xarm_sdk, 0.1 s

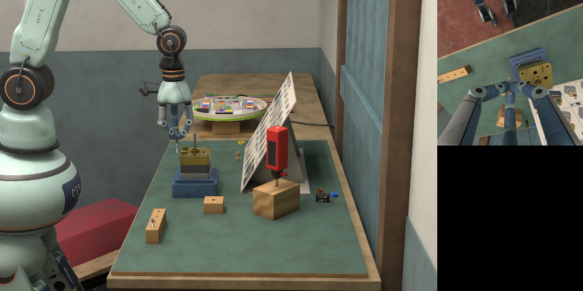R 379 -1 195, 0 -1 -100, 75 66 0, 0, tips 0 -8 145, 6 4 145, -8 4 145. Base. Camera 614 -1718 693, -7 95 -29, 100 6 -2
arm.set_servo_cartesian([378.8, -1.2, 194.8, -179.8, 0.5, 131.5])
arm.set_gripper_position(1)
arm.move_thumb(0.0, -8.5, 145.5)
arm.move_index(5.9, 3.5, 145.0)
arm.move_middle(-7.8, 4.4, 145.0)
base.move(0.0, 0.0, 0.0)

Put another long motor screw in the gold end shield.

arm.set_servo_cartesian([385.2, 51.4, 200.8, -180.2, 0.0, 131.6])
arm.set_gripper_position(0)
arm.move_thumb(0.0, -5.2, 143.7)
arm.move_index(1.9, 1.1, 142.5)
arm.move_middle(-3.1, 1.5, 142.3)
base.move(0.0, 0.1, 0.0)
